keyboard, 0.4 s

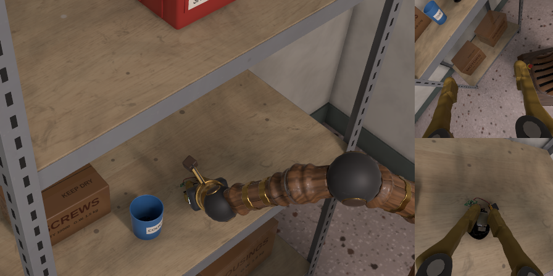R 51 1244 991, -21 65 73, 92 -12 37, 15. L 185 1171 503, -17 68 71, 98 18 7, 100. Camera 1953, 4 74 68, 100 -6 0

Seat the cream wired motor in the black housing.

R> f3 s2 x4
